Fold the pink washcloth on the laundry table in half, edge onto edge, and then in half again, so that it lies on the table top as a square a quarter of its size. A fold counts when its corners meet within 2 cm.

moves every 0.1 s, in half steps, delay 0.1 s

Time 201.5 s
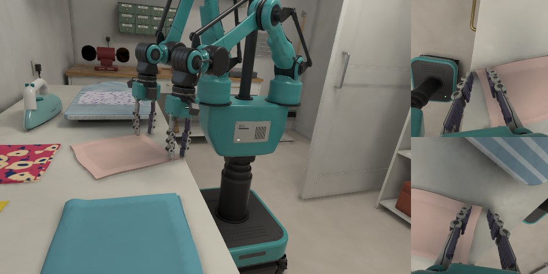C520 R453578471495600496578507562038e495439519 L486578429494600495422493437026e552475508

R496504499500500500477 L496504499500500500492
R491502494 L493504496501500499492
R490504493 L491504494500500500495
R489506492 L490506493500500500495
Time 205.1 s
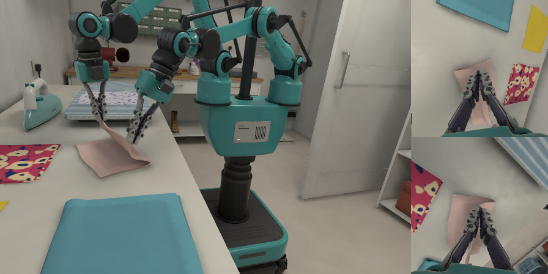C520 R424560448508600506578490562002e482446509 L460560408466590473430456444003e549481506

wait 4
R486504486501500499500 L488504489496500504500
R470512471504500496500 L474512475493500510500
R454526456507500493500 L461526462488500516500
R447538449507500490500 L457538455485500519500
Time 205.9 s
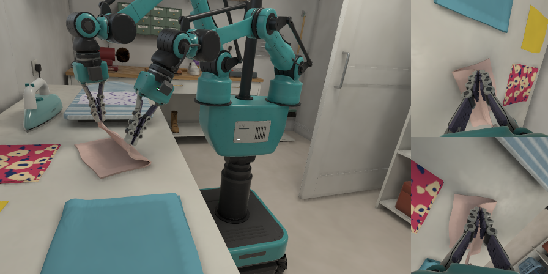C520 R422561447508599507578489562002e481448507 L458561407464589472431454444003e549483505

R447550451507500490500 L460550458482500522500
R451556456506500491500 L464558462482500522500
R463554467506500494500 L471556472483500520500
R474546475504500496524 L480546481488500516524
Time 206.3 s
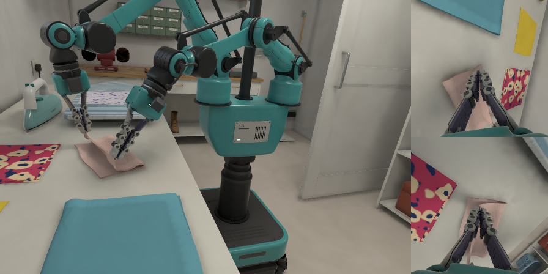C520 R414568438514598511577482561002e471459498 L451569400455582464436443449002e547491503

R487526487503500497500 L490522490
R494508494 L497500497
hold
R501494501 L501490501499500501500
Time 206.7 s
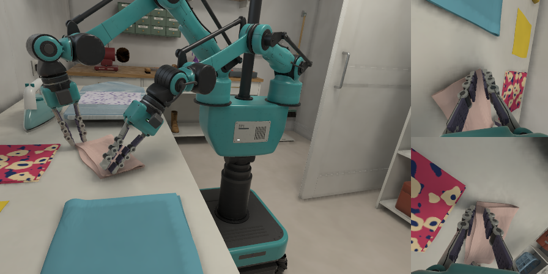C520 R410575435516598513576479561026e466465493 L449575397450577460440436452025e546495501

hold
hold
L501496504
hold
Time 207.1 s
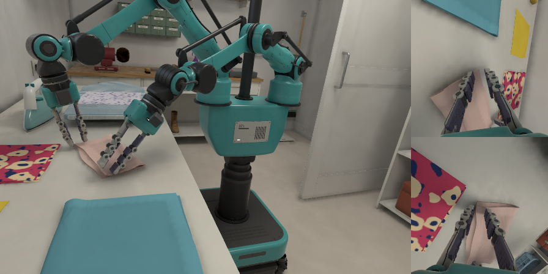C520 R410574435516598513576479561026e466466493 L449574397449576460441435452026e546495501

hold
hold
R496480499 L496480499
R493464496500502500505 L494464494
R493448499499514501500 L497444492
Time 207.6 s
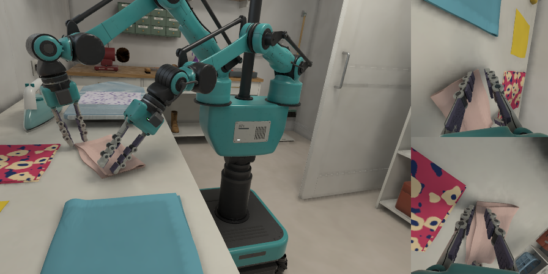C520 R410574435516598513576479561026e466465493 L449574397449576460441435452026e546495501

R497440503500530503510 L508432489500498500500
R502442510500552506500 L524428481500496500500
R505450515500570506505 L536430471500494500500
R506460520500582506500 L550438460499492501500
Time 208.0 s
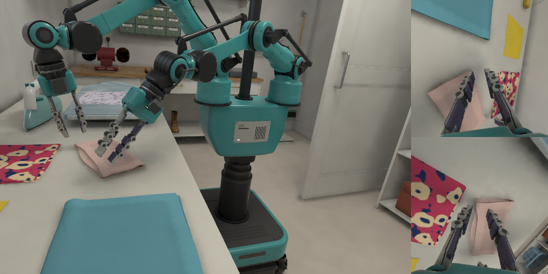C520 R409566435517598511584480550036e468462496 L449565395450577460441436451026e547492502

R507470521502588507504 L564444451499490501500
R507480524500588508500 L582450438499488501500
R510486524500588508504 L596454429500484500500
R510494524500588508500 L613460420500482500500
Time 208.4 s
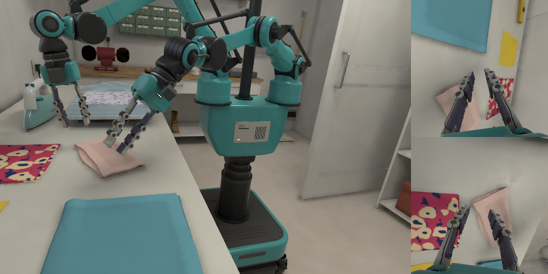C520 R410561437516599504598483507046e471456501 L458556387452576457443436449026e551489500

R510500524500586506500 L624466417500480500500
R507504521500582506500 L634472416497480500500
R507508518500576506500 L639478417497480500500
R506508514502570507500 L643484421499480499500
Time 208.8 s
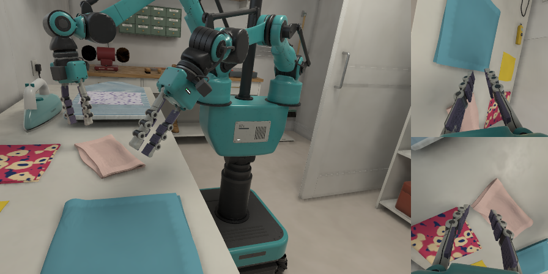C520 R411561441512599497591487461050e474452506 L477551374456577453449436443026e558488496

R506510511500566506500 L643488427500480500500
R504510507500556506500 L630490437500482500500
R503508506500544503500 L609492450500484500500
R501504504500528503500 L572494469
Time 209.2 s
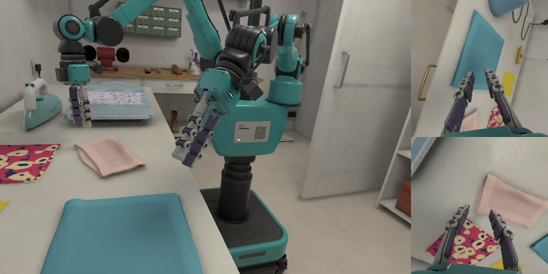C520 R412563442507600494571490430050e476450507 L499549361462577448455436438026e567487492

hold
hold
R501496501500502500500
hold
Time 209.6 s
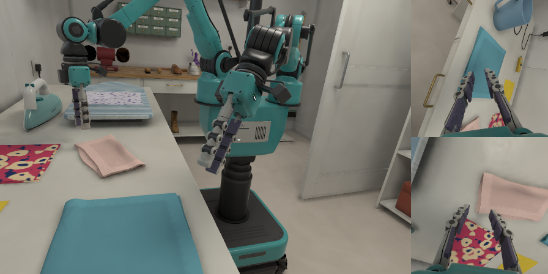C520 R412564443505600493562491422050e476450508 L507549357464577447458436436026e570487491

hold
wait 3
L499494504
hold
hold
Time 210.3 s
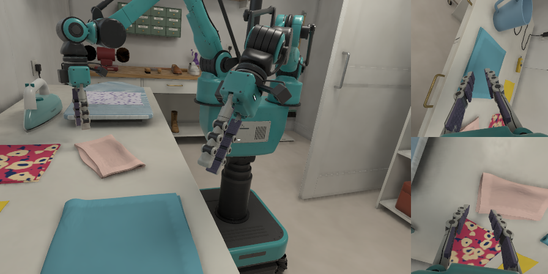C520 R412564443505600493562491422050e476450507 L507549357464577447458436436026e570487491

hold
hold
R503538503500498500503 L503496503
R504574501
R503586500
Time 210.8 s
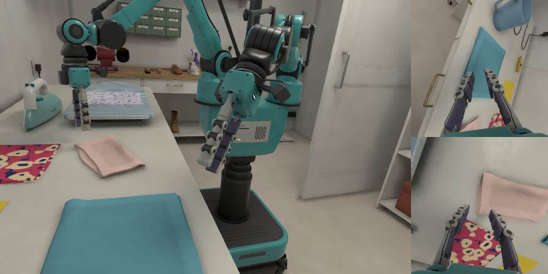C520 R412567443505600493562491422050e476450507 L507548358464577447458436436026e570487491

R503568500500500500487
R503538500
R504516501500500500468
R504506499
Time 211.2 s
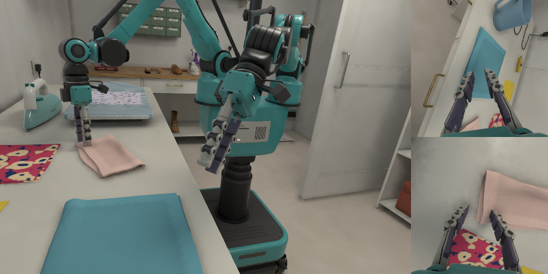C520 R413578442506600493562491422050e471455503 L507549357464577447458436436026e570487491

R506506497499500499460
R506508494499500499490
R511508488497500497494
R514512483497500497494
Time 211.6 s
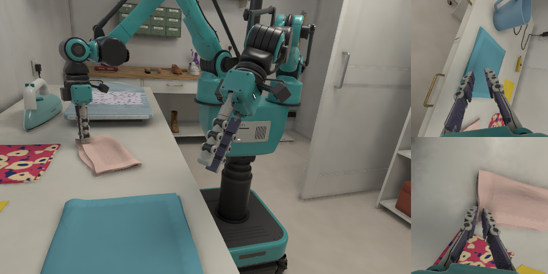C520 R413578442506599492562490422013e471455503 L507548358464577447458436436026e570487491

R514506483497500497493
R511506488499500499495
R510506490
hold
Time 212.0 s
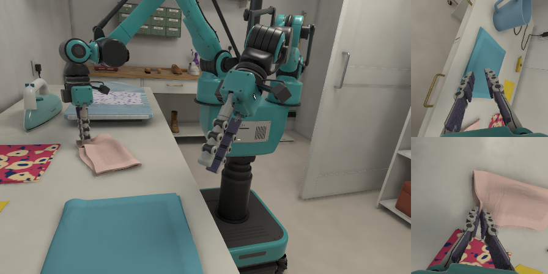C520 R415578440508599491562488422005e471456502 L508549358464577447458436436026e570488491

R506500494
R511478488
R517456483
R515454484
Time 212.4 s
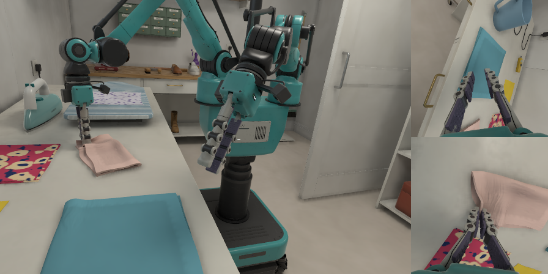C520 R416577438508599491562488422002e471455502 L507549357464577447458436436026e570488491

R511464494
hold
R501492501
hold
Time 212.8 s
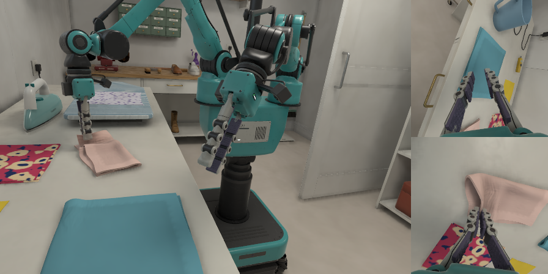C520 R417572437508599491562488423002e474453503 L507549357464577447458436436026e570487491

hold
R500512503
R497526506
R494532509
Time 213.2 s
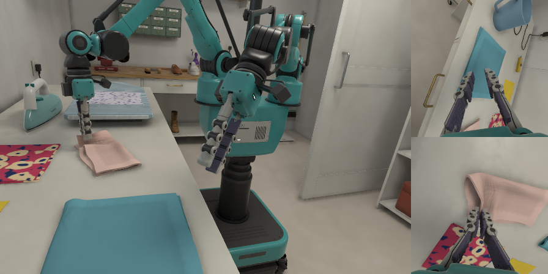C520 R417573437508599491562488423002e474453503 L507549358464577447458436436026e570487491

R495524511
R492514517
R486504523
R481500529
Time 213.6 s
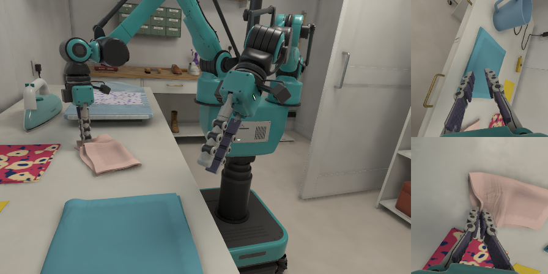C520 R416577438508599491562488423002e472455502 L507549357464577447458436436026e570487491

R479498530
R485498521
R492498514
hold
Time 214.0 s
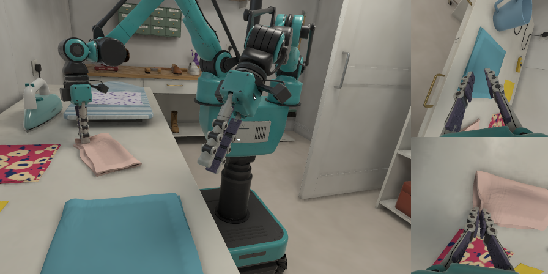C520 R413577442508599490562488423002e471455503 L507549357464577447458436436026e570487491

hold
hold
R497498506496500499512
R493498510494500497500
R493498513494500497500
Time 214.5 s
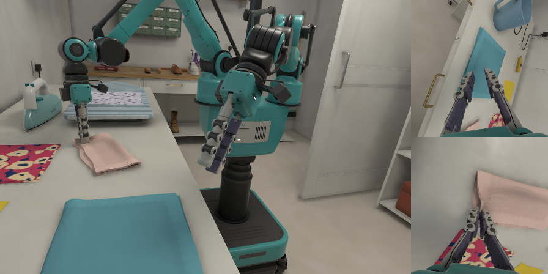C520 R413577442508599490562487423002e470455504 L507549357464577447458436436026e570487491

R495498511497500497500
R496498507
R497496506500500500505
R497488506
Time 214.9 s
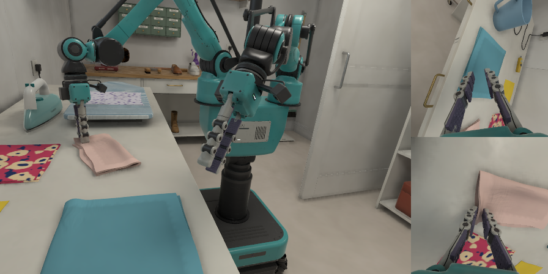C520 R411577444510599488562484423017e469455505 L507549357464577447458436436026e570487491

R499476507500500500530
R497460509503500503500
R496448510504500504500
R497456509
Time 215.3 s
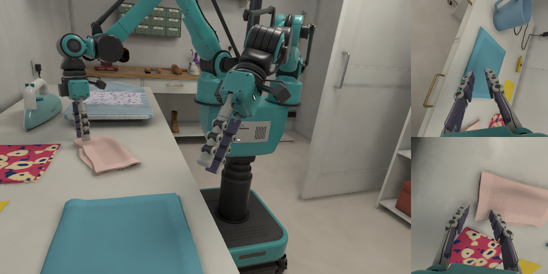C520 R411574445509599489562485423049e470454506 L507549357464577447458436436026e570487491

R497472506503500503500
hold
hold
hold
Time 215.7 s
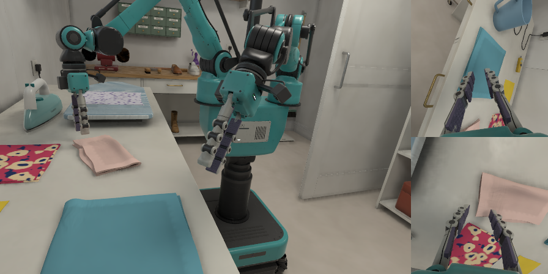C520 R410570445508599490562487422049e472452507 L507549357464577447458436436026e570487491

hold
R499522507504500504500
R495544511509502508500
R493550510
R496538507
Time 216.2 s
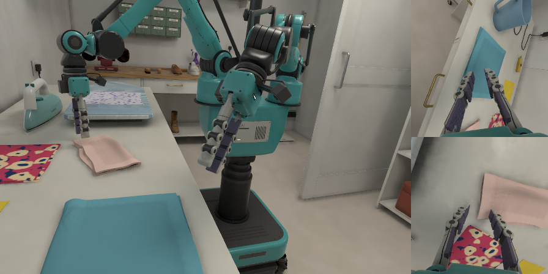C520 R410574446505600493562491422049e472453506 L507549357464577447458436436026e570487491

R503518500
R508506494
R511500488
R514502486
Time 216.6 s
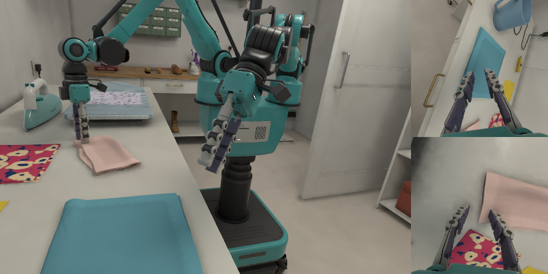C520 R410577446504600494562492422049e470455504 L507549358464577447458436436026e570487491

R510504490497500497500
R506504497493500493500
R501504501
R501504501
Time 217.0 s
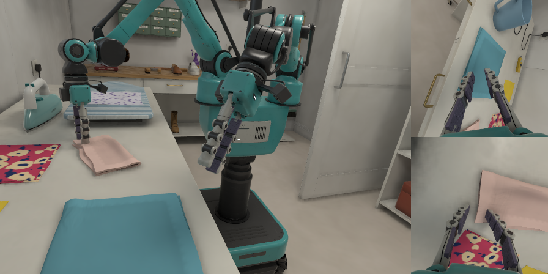C520 R411578444506600492561490422048e470455503 L508549358464577447458436436026e570487491

R503504500497500497500
hold
hold
hold
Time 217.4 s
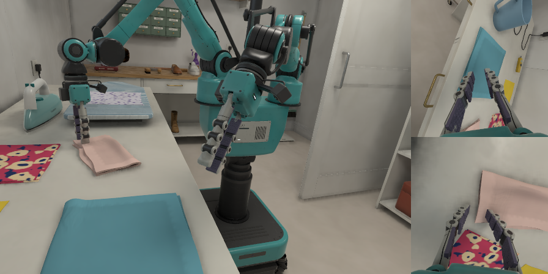C520 R411578444507599491561489422049e470455504 L508549358464577447458436436026e570487491

R503500500
R503496500
R501492501
R501490501
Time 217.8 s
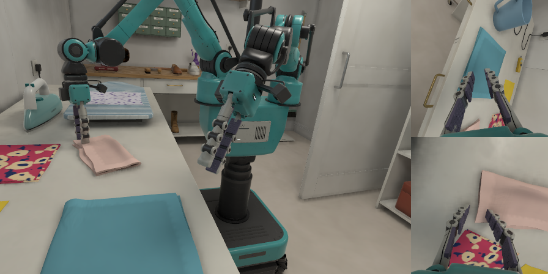C520 R411578444507599491561489422048e470455504 L507549357464577447458436436026e570487491

hold
R500494506
R500502506
R500508503
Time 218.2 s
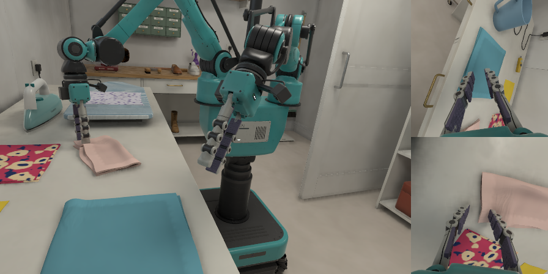C520 R411577444508599491561488422049e470455504 L507549357464577447458436436026e570487491

R501508501
hold
hold
R501504501
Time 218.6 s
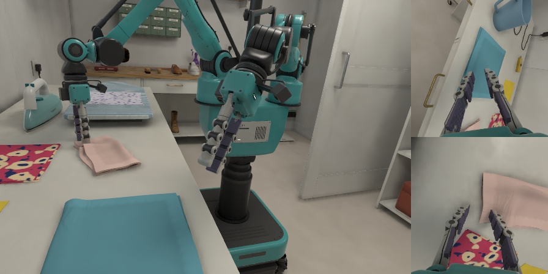C520 R411578445507599491561488422050e469455504 L508549358464577447458436436026e570487491

hold
hold
R501492501
R504480499499500499492
R510480490
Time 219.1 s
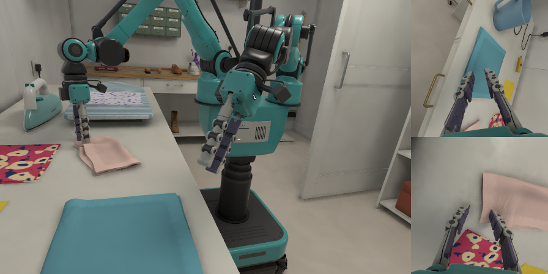C520 R411577444507599491561488422050e469455504 L507549357464577447458436436026e570487491

R515484484
R515498484
R510510490
R506516497
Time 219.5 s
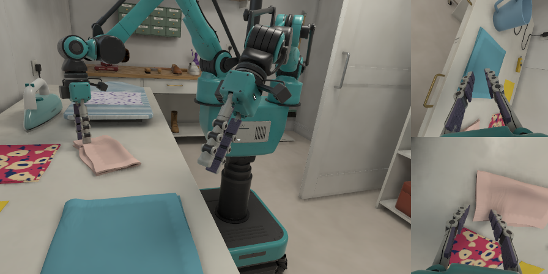C520 R412576442508599490561488422046e471455504 L508549357464577447458436436026e570487491

R501514501499500499490
R500508503496500499500
R500508503494500497491
R499508504494500497500
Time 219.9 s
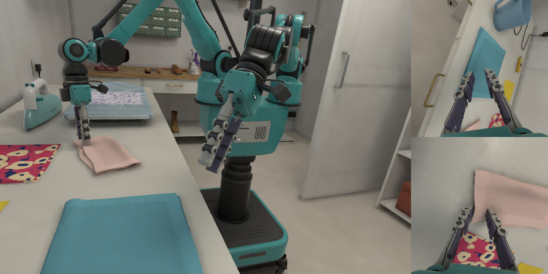C520 R413578442509599489561486422030e470456503 L508548358464577447458436436026e570487491

R499506504494500494490
R499508504494500494500
R500508503494500494491
R500508503496500496491
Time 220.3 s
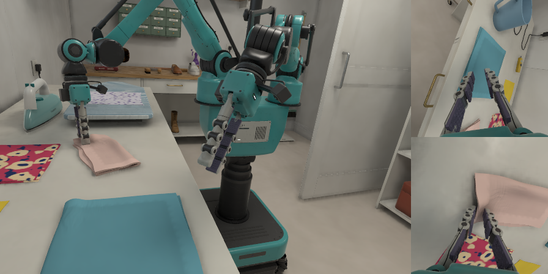C520 R412578442511598485561481423016e469456504 L507549358464577447458436436026e570487491

R501508501497500497493
R504508501500500500493
R506506500503500503494
R506504500507500504494
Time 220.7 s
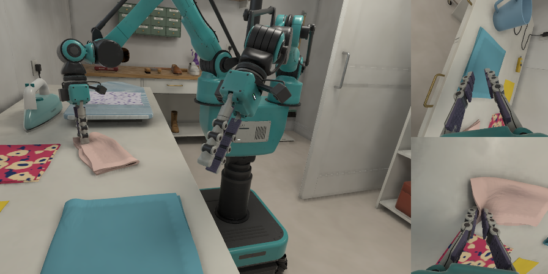C520 R412578442513598483560479423009e468456505 L507549358464577447458436436026e570487491

R506502500509500506500
R506500500509500506500
R506496500509500506500
R504496501
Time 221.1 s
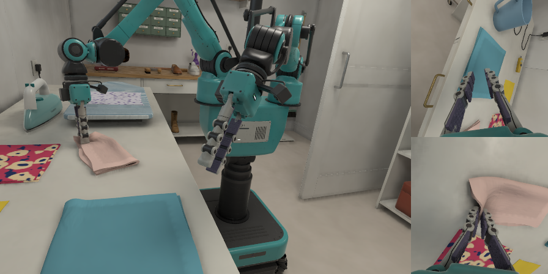C520 R413577441510599486561483422005e469455504 L508549357464577447458436436026e570487491

R503496503506500503490
R501498504501500501500
hold
hold
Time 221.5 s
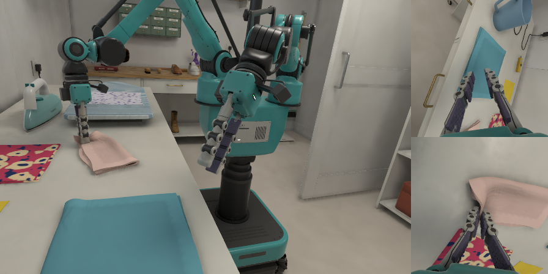C520 R413577441509599489561486422004e470455503 L507549357464577447458436436026e570487491

R500498503
R500496503501500501527
R500488503
R499484504
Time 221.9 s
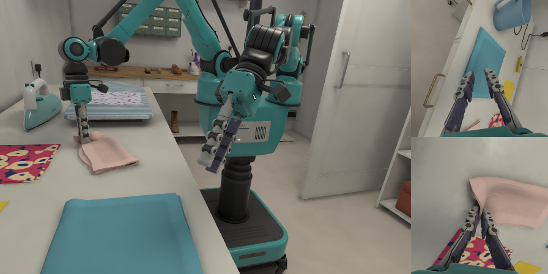C520 R413577441509599489561486422012e470455504 L507549357464577447458436436026e570487491

R499484507500500500500
R497476509500500500504
R493464513501500501500
R500448503504500504500
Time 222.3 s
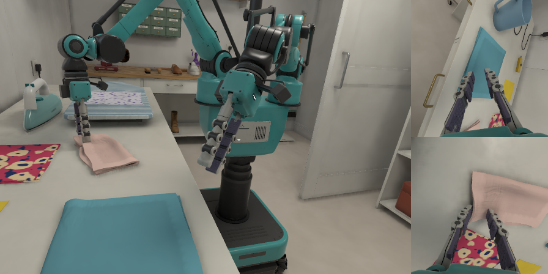C520 R413574442509599489561486422036e471454504 L507549357464577447458436436026e570487491

R515434484510500507500
R537432456513500510505
R558442428513500510500
R573460410512500511500
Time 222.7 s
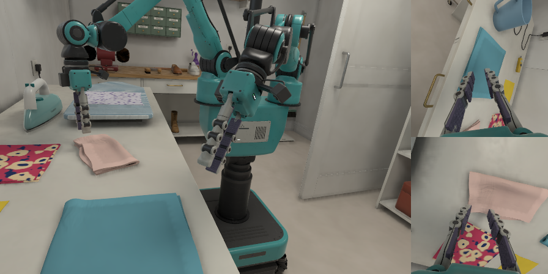C520 R415565439505600494561492422041e476451506 L507549357464577447458436436026e570487491

R583476400510500510500
R587490395510500510503
R587498392509500508500
R587506392509500508500
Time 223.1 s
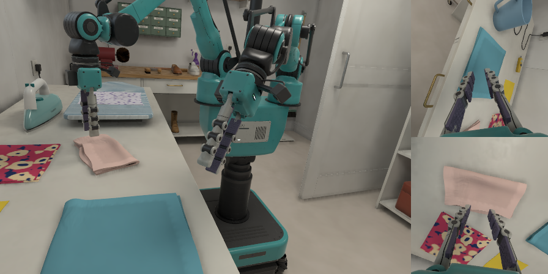C520 R428562423499600501562501421044e482451499 L507549357464577447458436436026e570487491

R586514394510500507500
R580520402510500507500
R569524417509500508500
R550520440507500507500
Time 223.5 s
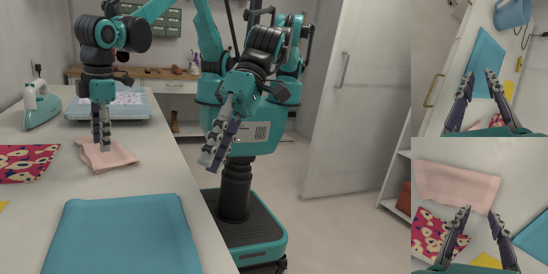C520 R441564406495600507561509422044e486457488 L507549357464577447458436436026e570487491

R529512467
hold
hold
hold
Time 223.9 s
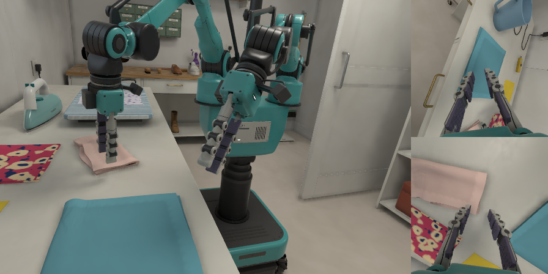C520 R446567400493599510561512422044e489461482 L507549357464577447458436436026e570487491

hold
R494526509
R486554514500502500500
R486564514
R492552509500502500496
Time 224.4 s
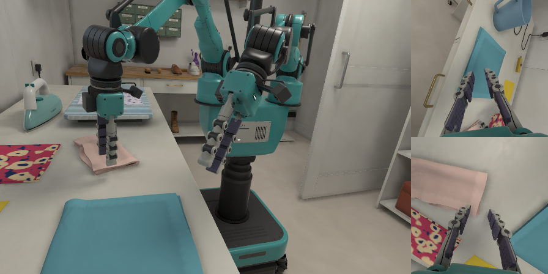C520 R445570400493599510561512422044e488463481 L508549357464577447458436436026e570487491

R497532506
R501518504501502501490
R500508506
R497508506503500503493
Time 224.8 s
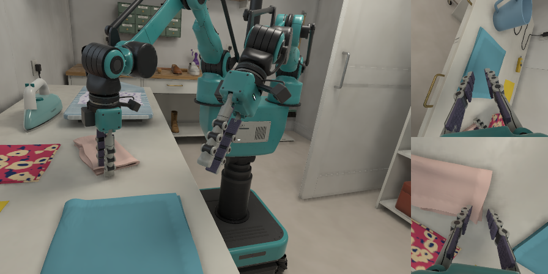C520 R444578401493599510560512421034e486466479 L507549358464577447458436436026e570487491

R496508507504500504500
R494508509504500504490
R493508510504500504500
R493508510506500503490
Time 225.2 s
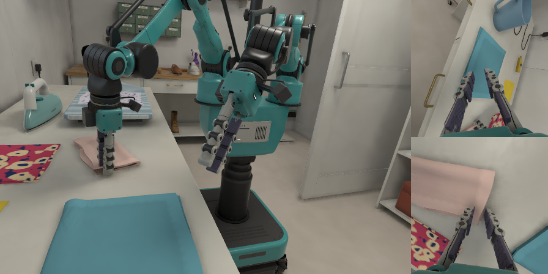C520 R443578402491599512560515421020e486466479 L508549358464577447458436436026e570487491

R492508511506500503490
R492508511504500504493
R492508511503500503493
R492508511501500501495
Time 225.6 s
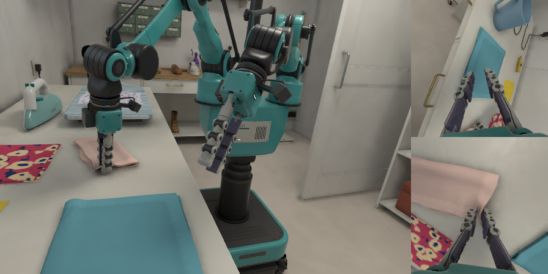C520 R443578403489598515559518422010e486467478 L508549358464577447458436436026e570487491

R493506510499500499495
R492504509497500497500
R493498507494500494500
R496492504491500494500
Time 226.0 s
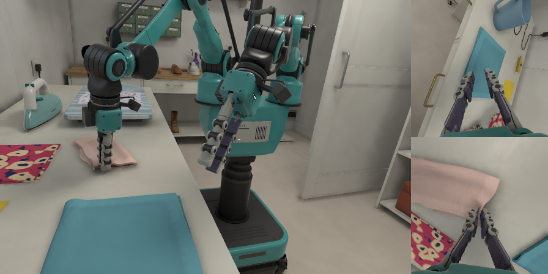C520 R442578405488598515559519422005e486466479 L507549358464577447458436436026e570487491

R497490503491500494500
hold
R500494503497500497490
hold
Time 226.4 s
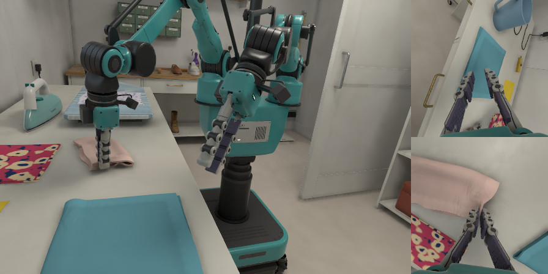C520 R441577405491599511560514421004e486464481 L507549357464577447458436436026e570487491

R503496503500500500500
hold
hold
hold
